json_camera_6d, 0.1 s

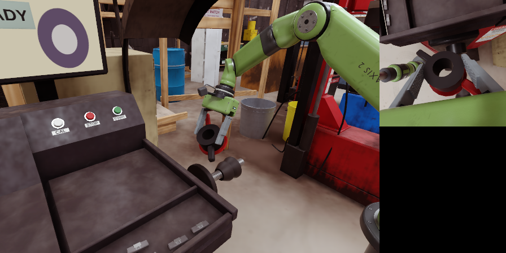R 58 33 683, -34 94 6, -68 -29 67, 83. Camera 1243, 2 -91 -42
{"arm": {"position": [0.058, 0.033, 0.683], "rotation": [-0.649, -0.186, -0.738, -0.679, -0.295, 0.672], "gripper": 0.083}}

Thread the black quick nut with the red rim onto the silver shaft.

{"arm": {"position": [0.091, 0.028, 0.719], "rotation": [-0.733, -0.028, -0.679, -0.637, -0.322, 0.701], "gripper": 0.066}}
